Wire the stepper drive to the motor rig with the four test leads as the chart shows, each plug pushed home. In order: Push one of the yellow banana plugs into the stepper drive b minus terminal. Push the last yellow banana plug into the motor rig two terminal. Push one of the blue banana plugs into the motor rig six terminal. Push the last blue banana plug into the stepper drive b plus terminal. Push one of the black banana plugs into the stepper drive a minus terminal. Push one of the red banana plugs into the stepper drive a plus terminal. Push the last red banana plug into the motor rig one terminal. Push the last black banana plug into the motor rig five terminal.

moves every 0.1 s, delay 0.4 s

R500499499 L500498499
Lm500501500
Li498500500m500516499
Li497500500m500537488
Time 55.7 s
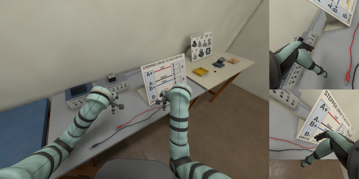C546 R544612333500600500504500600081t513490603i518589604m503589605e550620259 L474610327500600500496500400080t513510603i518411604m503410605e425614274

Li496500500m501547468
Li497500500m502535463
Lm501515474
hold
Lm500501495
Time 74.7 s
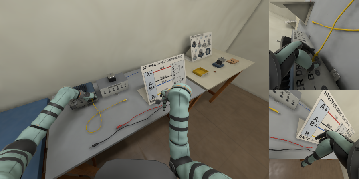C546 R544612334500600500504500600061t513489603i513589604m505537563e550620261 L422639359485595528412500453000t519471590i516453592m505462553e395601268

L498497503
L500497499
L502498497
L502497497t499484491i504517488
L502497497t500494497i501507496
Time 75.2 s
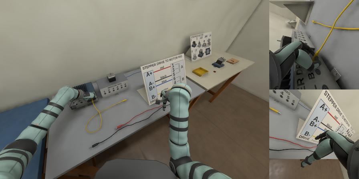C546 R544612334500600500504500600061t513489603i513589604m505537563e550620261 L421639359485595528412500453000t520470590i516453592m505462553e395601268

Lt501501500i501500500
Lt501501500i500499500
Lt501501500i500498500
Lt501502499i500498499
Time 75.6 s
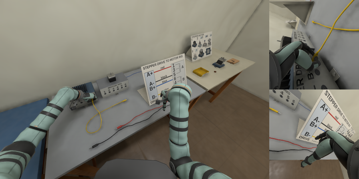C546 R544612333500600500504500600061t513489603i513589604m505537563e550620259 L422639357485595528412500452000t518470590i515453592m505462553e395601265

Lt500505500i499494499m500500501
Lt497505500m500501505
Lt497503500m500500505
Lt497499500m500500505
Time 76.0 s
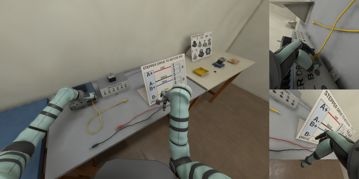C546 R544612333500600500504500600061t513489603i513589604m505537563e550620259 L422639357485595528412500452004t518473590i515450593m505462553e395601265

L501497499m500500505
L501493498497499498500
L502489497492499496500i500501499
L503486496489500494500m500500501
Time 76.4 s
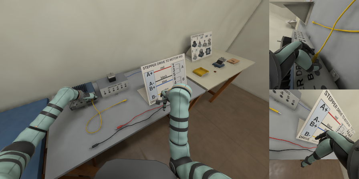C546 R544612333500600500504500600061t513489603i513589604m505537563e550620259 L422639357485595528412500452011t517478590i514445592m505463557e395601265

L503484496487500493500m500500501
L503483496487499493500
L505483495489499493500
L514487491493498494500e501499503
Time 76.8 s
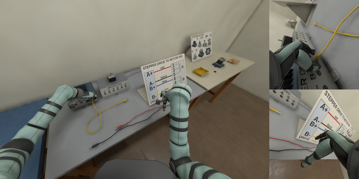C546 R544612333500600500504500600061t513489603i513589604m505537563e550620260 L423636356488597520413500451009t515476590i514445592m505463561e394599267

L526491486498496495500
L537493481501494496500
L545493478503493495500
L549493476504493494500
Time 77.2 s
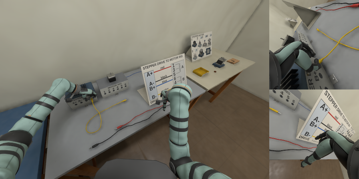C546 R544612333500600500504500600061t513489603i513589604m505537563e550620259 L424630354498600504413500451009t515476590i515445591m505463562e393593272

L550493476504493494500e511520486
L550494477504493495500e516523488
L550494476504493495500e519523489
L550494476504493494500e523523489
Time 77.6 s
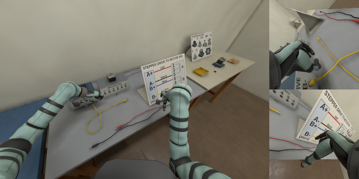C546 R544612333500600500504500600061t513489603i513589604m505537563e550620259 L442627346505600505419507442009t515476590i515445591m505463562e393598267

L550494476504493494500e528524490
L550494476504492495500e533525490
L547491477504493495500e536523491
L537479482504495496500
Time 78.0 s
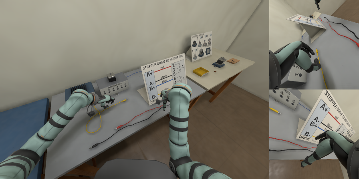C546 R544612333500600500504500600061t513489603i513589604m505537563e550620260 L464625336512598513427517434009t515476590i515445591m505463562e399607261

L525467488503496498500
L512456494501498499500
L504448497
L501445499
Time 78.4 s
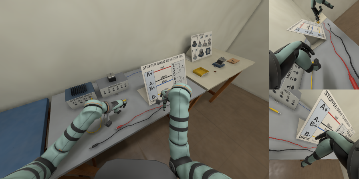C546 R544612333500600500504500600061t513489603i513589604m505537563e550620260 L485621326518596520436527428009t515476590i515445591m505463562e413617257

L500444500
L500444499e504467546
L500444499e502460545
L501446499e497454542
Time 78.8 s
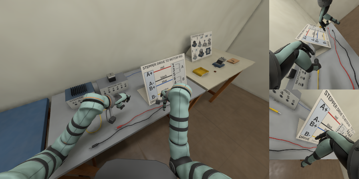C546 R544612333500600500504500600061t513489603i513589604m505537563e550620260 L490601324519596522439529427009t515476590i515445591m505463562e420616267

L501450499e495452536
L500461498e495461525
L500472498e497473515
L500485499
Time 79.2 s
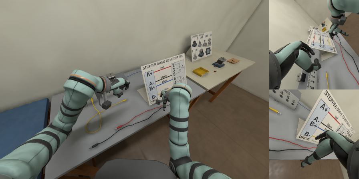C546 R544612333500600500504500600061t513489603i513589604m505537563e550620259 L490577324519596522438529427009t515476590i515445591m505463562e421601287

L500495499
hold
hold
hold
